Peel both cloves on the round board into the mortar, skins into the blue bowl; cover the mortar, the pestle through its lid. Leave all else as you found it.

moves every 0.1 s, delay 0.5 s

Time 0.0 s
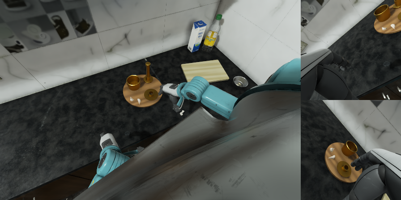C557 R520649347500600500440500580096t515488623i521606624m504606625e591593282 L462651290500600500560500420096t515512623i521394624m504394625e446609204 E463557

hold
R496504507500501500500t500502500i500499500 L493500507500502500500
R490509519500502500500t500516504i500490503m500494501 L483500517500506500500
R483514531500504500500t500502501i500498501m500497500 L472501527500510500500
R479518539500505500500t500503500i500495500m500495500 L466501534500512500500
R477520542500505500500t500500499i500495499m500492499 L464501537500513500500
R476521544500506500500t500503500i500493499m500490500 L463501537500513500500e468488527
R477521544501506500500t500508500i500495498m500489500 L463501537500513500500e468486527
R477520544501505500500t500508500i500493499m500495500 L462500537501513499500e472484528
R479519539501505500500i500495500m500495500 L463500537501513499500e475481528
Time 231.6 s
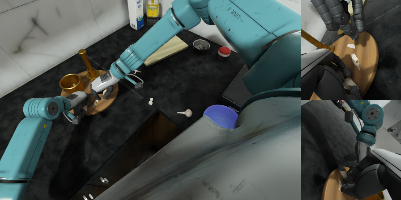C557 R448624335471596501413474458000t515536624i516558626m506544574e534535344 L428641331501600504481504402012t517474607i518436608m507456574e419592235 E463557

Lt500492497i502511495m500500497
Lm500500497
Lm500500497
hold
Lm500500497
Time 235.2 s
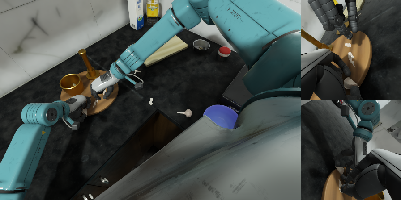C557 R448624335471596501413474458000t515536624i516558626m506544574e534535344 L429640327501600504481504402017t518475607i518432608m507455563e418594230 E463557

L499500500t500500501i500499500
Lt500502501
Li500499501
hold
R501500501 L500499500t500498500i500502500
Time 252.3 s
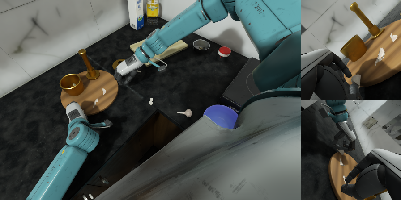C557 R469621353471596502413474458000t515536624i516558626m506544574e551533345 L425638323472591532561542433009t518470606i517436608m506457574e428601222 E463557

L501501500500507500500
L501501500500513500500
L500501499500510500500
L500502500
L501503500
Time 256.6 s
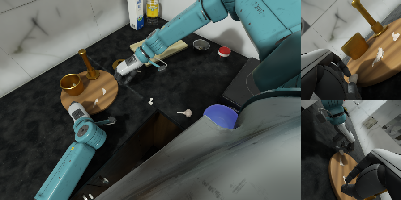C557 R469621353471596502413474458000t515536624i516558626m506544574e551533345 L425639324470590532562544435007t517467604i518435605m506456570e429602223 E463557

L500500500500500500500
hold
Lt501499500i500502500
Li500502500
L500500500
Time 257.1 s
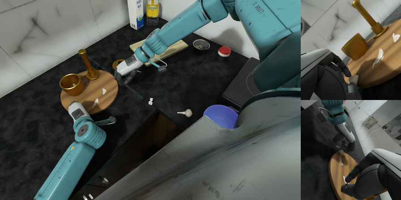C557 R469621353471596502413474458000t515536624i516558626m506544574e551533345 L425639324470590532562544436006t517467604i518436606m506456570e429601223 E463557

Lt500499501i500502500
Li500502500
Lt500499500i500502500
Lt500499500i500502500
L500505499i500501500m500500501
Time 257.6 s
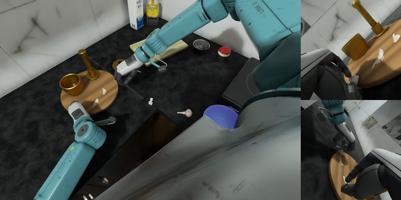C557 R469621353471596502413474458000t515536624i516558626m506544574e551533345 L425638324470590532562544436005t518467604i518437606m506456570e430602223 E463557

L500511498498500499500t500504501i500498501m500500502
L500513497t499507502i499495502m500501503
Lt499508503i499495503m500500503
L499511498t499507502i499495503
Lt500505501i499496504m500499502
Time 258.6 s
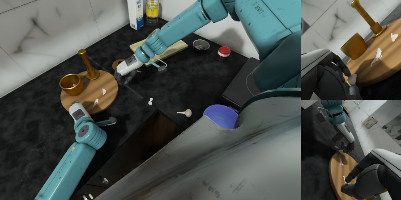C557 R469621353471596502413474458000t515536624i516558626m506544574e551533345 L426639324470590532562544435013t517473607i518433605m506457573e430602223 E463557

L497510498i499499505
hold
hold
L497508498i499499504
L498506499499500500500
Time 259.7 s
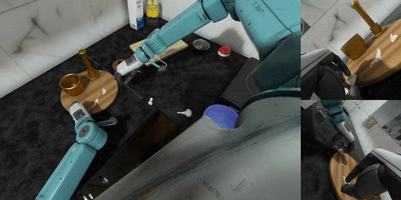C557 R469621353471596502413474458000t515536624i516558626m506544574e551533345 L426639324470589533562545435015t517474606i517432609m506456574e430602223 E463557

L500495500i501501497
hold
Li500500498
hold
hold
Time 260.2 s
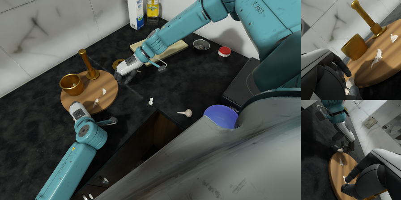C557 R469621353471596502413474458000t515536624i516558626m506544574e551533345 L426638323470590532562544435015t517474606i517432611m506456574e430602223 E463557

Rt500498500i500502500
Rt500489502i500514502m499501510
Rt500472503i499531502m498513534
Rt500460500i502539499m498543547
Rt500464496i502532495m499557536
Ri505518496m500541516
Rt500490497m500524501
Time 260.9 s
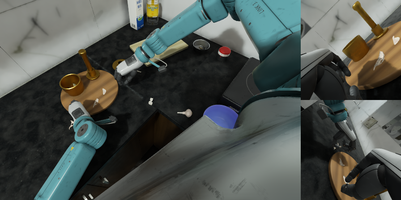C557 R469621353471596502413474458005t515533625i516562627m506543577e551533345 L426637323470590532562544435014t517474606i517432607m506456574e430602223 E463557

Ri503504499m500511499
hold
hold
hold
hold
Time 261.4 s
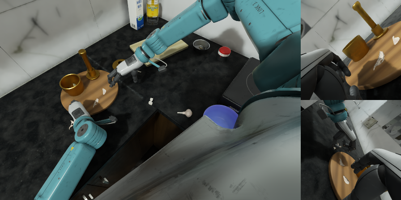C557 R469621353471596502413474458095t515490624i519603625m504598626e551533345 L426637323470590532562544435014t517474606i517432607m506456574e430602223 E463557

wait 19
Rt500510501i500496501m500495500 L499491498500502500500t499505500i499495500
Rt500516501i500490501m500489500 L497484494499505499500t500503500i500497500
Rt500516501i500487501m500487500 L493486488496510499500t499506500i499494500
R498500498500501500500t500514500i500488500m500487500 L490493482494515499500e467494479
R490503492499504499500t500514500i500489499m500488500 L489497480493517498500e462490476
R480505483498508498500t500513500i500489500m500488500e495507500 L489499479493518498500t500501500
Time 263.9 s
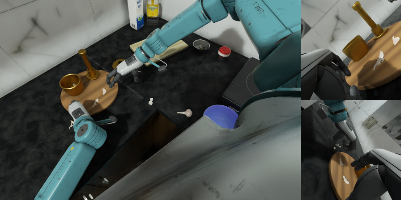C557 R469621353471596502413474458096t515490623i521604625m504605625e551533345 L426635323470590532561544434016t517475606i517431608m506456574e429602222 E463557

R471507475497512498500t500513500i500488500m500488500e490511500 L489499480493518498500
R466508471497515498500t500510500i500488500m500488500 L489500480493518498500
R463509469497516498500t500509500i500488500m500488500 L488499480493518498500
R463510468497516498500t500508500i500488500m500488500 L488499480493518497500
R463510468497516498500t500509500i500488500m500488500 L489499480493518497500
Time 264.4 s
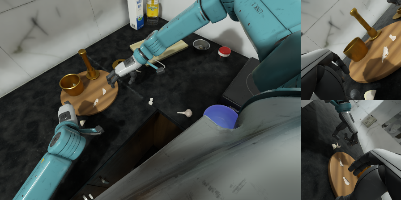C557 R465622349473596502410475464055t515514624i521584625m504585625e550534345 L422631314480594529543535417025t516480606i516425608m506456574e414598212 E463557

R464510468497516498500t500504500i500494500m500495500 L490500480493518498500
R463509469498516498500t501512496i500491497m500496498 L490500480493518498500
R464509470498515498500t500499500i500498500m500498500 L490500480492518497500
R469508474498513498500t500501501i500498501m500496501 L489500480492518497500
R475507479498511498500m500497501 L490500482493516498500
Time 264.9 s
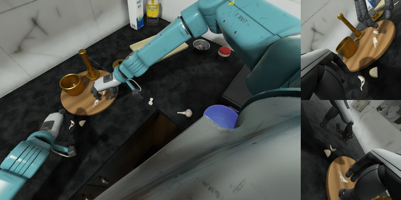C557 R449627335477597503403477489025t515527624i521567626m504567625e542541344 L417631305491597523518524405025t516480606i516425608m506456574e400589203 E463557

R486503488499507499500t500504499i500496499m500498499 L494500489496510499500
R495501496t503524490i499483493m500491496 L498500496
R500500500t500501500i500501500m500500501
Rm500502502
Rm500504502 L500500500500500499500
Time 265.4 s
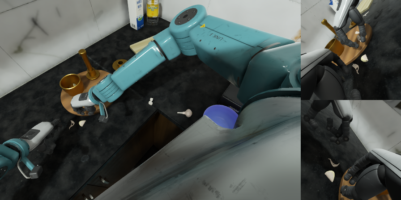C557 R431631320483598503403482515012t515533624i521560626m504560625e525553339 L412631294500599512487511402025t516480606i516425608m506456574e387574197 E463557

Rt500496501
hold
hold
hold
R499503494500503500500
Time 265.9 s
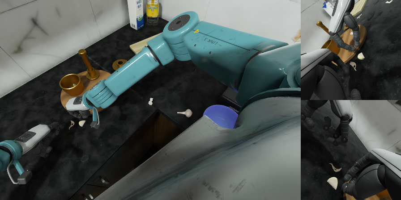C557 R429632318483599504403483520007t515537624i521559625m504558626e521556337 L411631292502600509481509402025t516480606i516425608m506456574e384570196 E463557

R498507487500505501500
R498509485500506501500
R498509489500505500500
R499506494
hold
hold
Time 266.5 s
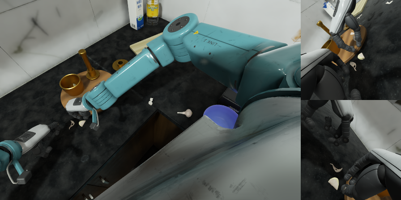C557 R429633316483599504404483522009t515535624i521559625m504559626e521557337 L411631292502600509481509402025t516480606i516425608m506456574e384570196 E463557

hold
R500502500
R500504500
R500505500
R500505500
R500506500i500499500
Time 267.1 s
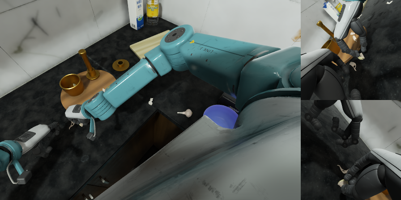C557 R428636312483598505405483527009t515535624i521559625m504559626e519562334 L411631292502600509481509402025t516480606i516425608m506456574e384570196 E463557

R501506500
R501507500m500503501
R501508500
Rm500504502
Ri500498500m500505503
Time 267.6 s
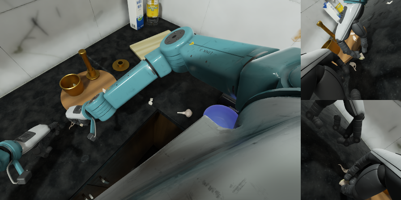C557 R428637312483598505405482527008t515535624i521560625m504557624e519564333 L411631292502600509481510402025t516480606i516425608m506456574e384570197 E463557

Rm500506503
hold
Ri500498499m499507504
hold
Rm499508504
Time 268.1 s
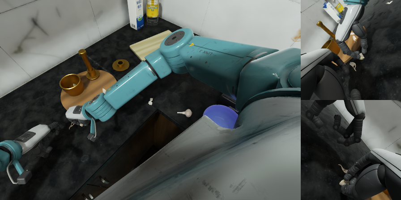C557 R427637312482598505406481527008t515535624i521559626m504556623e519564333 L411631292502600509481510402025t516480606i516425608m506456574e384570197 E463557

Rm500508504
hold
Ri499497499
R501506500
hold
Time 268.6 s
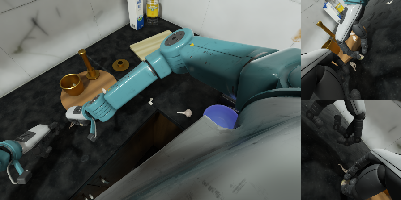C557 R428638312482598505406482527009t515535624i522560626m504559625e519564333 L411631292502600509481510402025t516480606i516425608m506456574e384570197 E463557

R501507500
R501508500
hold
Ri499497499m501506502
hold
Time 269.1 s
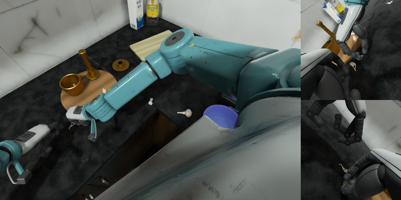C557 R428638312482598505406481527009t515535624i522559625m504559626e519565333 L411631292502600509481510402025t516480606i516425608m506456574e384570197 E463557

hold
R502508500m501506503
hold
R501506500i498496499
R501504500500500499500
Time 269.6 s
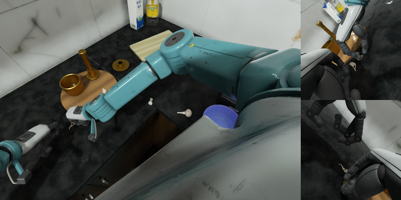C557 R427638312482598505406481527009t515535624i522559625m504559625e519565333 L411631292502600509481510402025t516480606i516425608m506456574e384570197 E463557

R500502500500500500500
R499497500500500501500i501501500m500499499
R499496500i501503501m499495498
R500496500
R500495500m500497499
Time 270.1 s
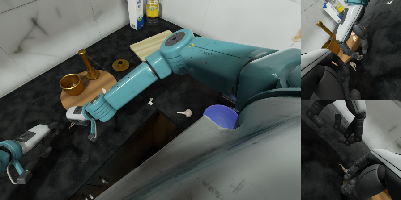C557 R428638312482598505406482527010t515535624i521558625m504561626e520565333 L411631292502600509481510402025t516480606i516425608m506456574e384570197 E463557

R500494501
R501493504
R502492506e502491505
R502494505e501492504
hold
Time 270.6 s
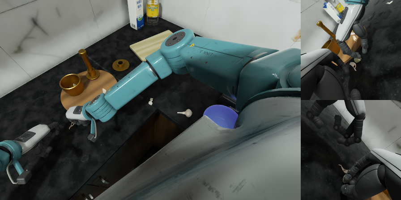C557 R428637312482598505406481527009t515535624i521559625m504560626e520564333 L411631292502600509481510402025t516480606i516425608m506456574e384570196 E463557

hold
hold
R499501501500492500500
R497501502500485500500
R497501503500481500500
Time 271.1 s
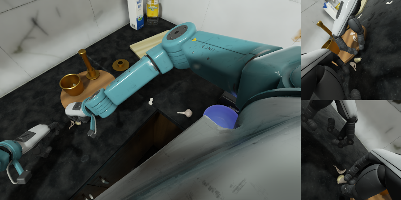C557 R428634314482598505406481527009t515535624i521559625m504559626e521561335 L411631292502600509481509402025t516480606i516425608m506456574e384570196 E463557

R497501502500480499500
R497500502500480499500
R497500502500481499500
R497500502500481499500
R496500503500481499500
R496500503500480500500
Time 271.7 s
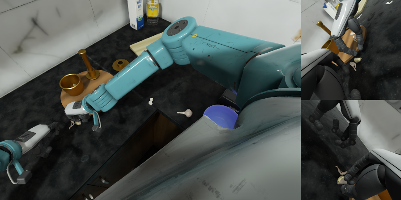C557 R427634314481598501402481507009t515535624i521559625m504559626e519555336 L411631292502600509481509402025t516480606i516425608m506456574e384570196 E463557

R497500503500481500500e478488489
R497502502500483499500
R498505501500486499500e487505491
R499503500500492499500e494506495
hold
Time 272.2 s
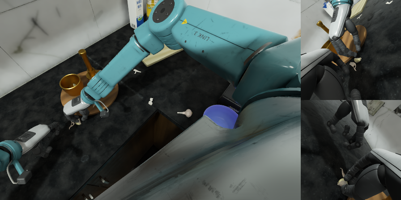C557 R426634315482598496406482472009t515535624i521559625m504559626e508543334 L411631292502600509481509402025t516480606i516425608m506456574e384570196 E463557

hold
R500501499500500500500
hold
hold
R500502500
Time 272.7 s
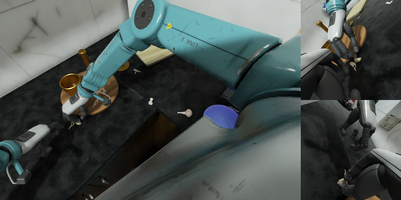C557 R425636316485599492415483451009t515535624i521559625m504559626e503543330 L411631292502600509481510402025t516480606i516425608m506456574e384570196 E463557

R500503499
R500504499
R500504500e503507501
R500504500e504508502
hold
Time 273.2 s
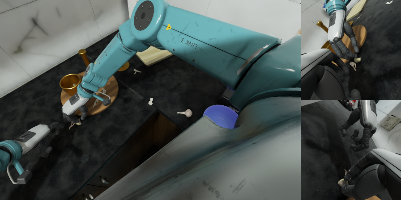C557 R425636316485599492415483451009t515535624i521559625m504559626e502544330 L411631292502600509481509402025t516480606i516425608m506456574e384570196 E463557

hold
R499500500
hold
hold
hold
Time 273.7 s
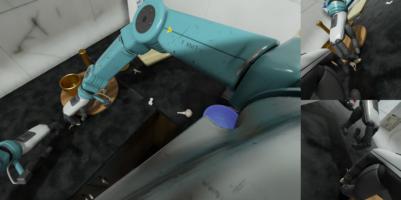C557 R425638316485599492415483451009t515535624i521559625m504559626e503546330 L411631292502600509481509402025t516480606i516425608m506456574e384570196 E463557

R500498500
R500495500
R499495499
R497497497e501501500
R497499497
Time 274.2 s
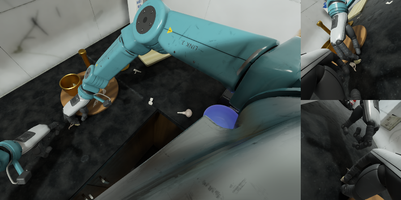C557 R425638316485599492415483451009t515535624i521559625m504559626e503546330 L411631292502600509481509402025t516480606i516425608m506456574e384570196 E463557

R498500499
R499501499
hold
hold
hold
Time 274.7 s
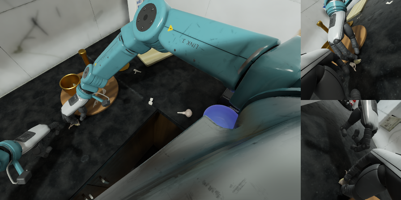C557 R424636315485599492415483451009t515535624i521559625m504559626e503546330 L411631292502600509481510402025t516480606i516425608m506456574e384570196 E463557

R500501500e504505502
hold
R500502500
R500502500
R500502500
R500502500
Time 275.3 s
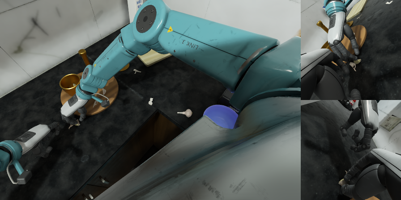C557 R423636315485599492415483451009t515535624i521559625m504559626e503546330 L411631292502600509481509402025t516480606i516425608m506456574e384570196 E463557

Ri501500500
hold
hold
hold
hold
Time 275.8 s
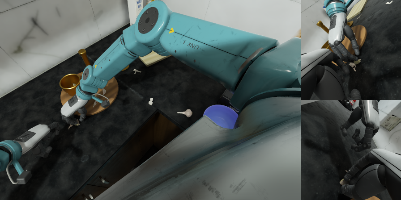C557 R423637315485598492415483451009t515535624i521559625m504559625e504548330 L411631292502600509481510402025t516480606i516425608m506456574e384570196 E463557

hold
hold
R500498500e504503502
R500496500i499500500
R500493501
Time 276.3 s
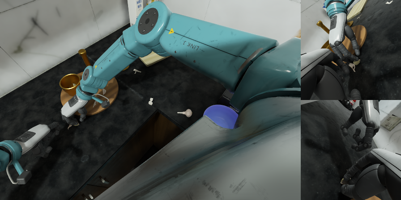C557 R423637315485599492415483451009t515535624i522559625m504559625e504548330 L411631292502600509481509402025t516480606i516425608m506456574e384570196 E463557

R500489501 L501500501500499500500
R502480504500501500500 L502501506499494500500
R506472511500503500500 L504502512498487500500
R515477527500507499500 L506502516498484500500
R523489541500511497500 L506501517498483500500
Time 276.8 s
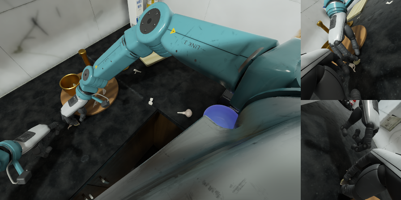C557 R423636315485599492415483451009t515535624i521559625m504559625e505548331 L411631292502600509481509402025t516480606i516425608m506456574e384570196 E463557

R528497549500512497500 L505501517498482500500e512515520
R528499550501513497500 L505502517498482500500
R528499550501513497500 L505502517498483500500
R527499549501513497500 L506502516498483500500
R524500543501511497500 L506502516498483500500
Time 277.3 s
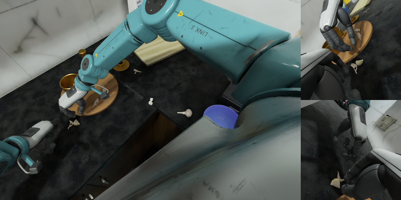C557 R428626323485599493411484457009t515535624i521559625m504559625e512537337 L413632297501600507499507400025t516480606i516425608m506456574e388577202 E463557

R519500534501509498500 L506502517498483500500
R511499520501506499500 L505502516498483500500
L505502515498484500500
L503501509498490500500
L501500504
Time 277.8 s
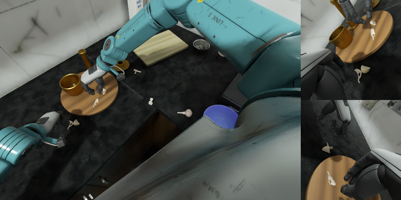C557 R442626348490599497403489478009t515535624i521559625m504559625e523535341 L416633305500600503530503405025t516480606i516425608m506456574e396584213 E463557

hold
hold
hold
L502505503501495500500i500501500
L504511506501490500500
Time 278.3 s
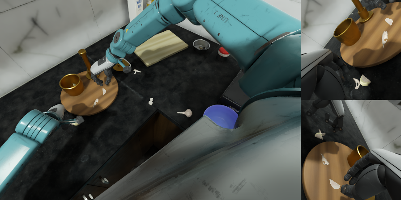C557 R446625355491600499402491485009t515535624i521559625m504559625e525534342 L418634312500600499552499415025t516480606i516425608m506456574e403587223 E463557

L506515507500488500500t500497499i500503499m500500499
L506516506500489500500t500499500i500501500m500501500
L504515504500492500500m500501500e510503507
L501513501
L500507501
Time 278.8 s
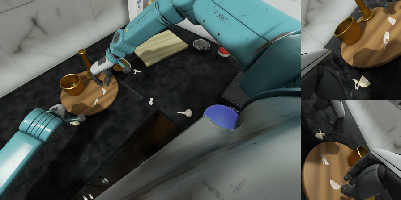C557 R446625355491600499402491485009t515535624i521559625m504559625e525534342 L419636313500600500558500419024t516480606i516426608m506456574e406589224 E463557

L500503500m500499500
hold
hold
hold
L500502499
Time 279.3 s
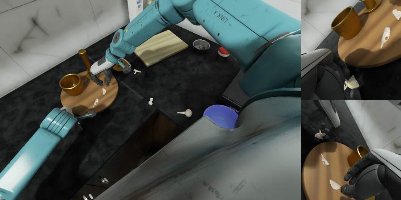C557 R446626355491600499402491485009t515535624i521559625m504559625e525534342 L420643315500600500567500426022t516479606i517427608m506457574e411591227 E463557

R500500501 L500503499
L499503499
L500503500
L500504500
L500504500
L500504499
L500500500i500499501
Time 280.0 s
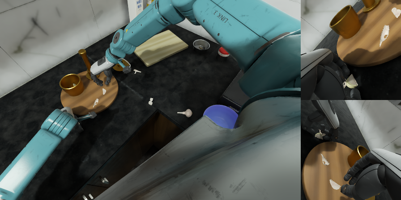C557 R446626356491600499402491485009t515535624i521559625m504559625e524534342 L420643315500600500567500426023t516479606i517427608m506456574e411591227 E463557

hold
L500500500i500499501
hold
hold
hold
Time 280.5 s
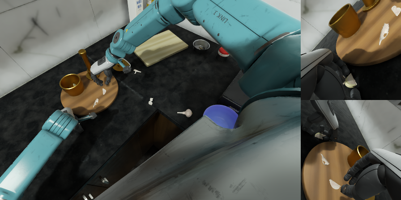C557 R446626356491600499402491485009t515535624i521559625m504559625e524534342 L420644315500600500567500426023t516479606i517427607m506456574e411591227 E463557

Lt501497500i500502500
Lt501495500i500505500
hold
Lt500497500i500505500
Li501505500
Lt500498500i500505500
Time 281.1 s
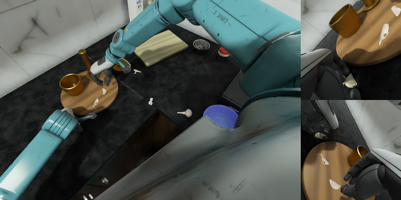C557 R446626356491600499402491485009t515535624i521559625m504559625e524534342 L420644315500600500567500426023t516479606i517427608m506456574e411591227 E463557

Lt500498500i500505500
Lt501497500i501505500
Lt500499500i500500501
Lt500499499i500501499m500500499
Lm500500497
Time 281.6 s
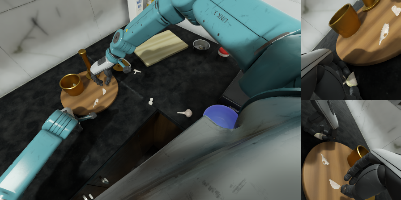C557 R446626356491600499402491485009t515535624i521559625m504559625e524534342 L420644315500600500567500426013t517474606i518435607m506456574e411591227 E463557

L500501500t500498499i500503499
Lm500500497
Lm500500497
hold
hold
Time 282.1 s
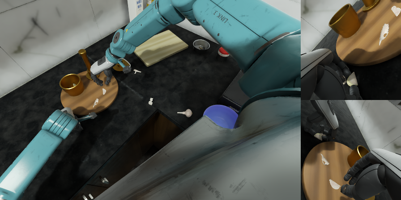C557 R446626356491600499402491485009t515535624i521559625m504559625e524534342 L420644315500600500567500426011t517472606i518437607m506456573e411591227 E463557

hold
hold
L500500499
L499500499
L498499498
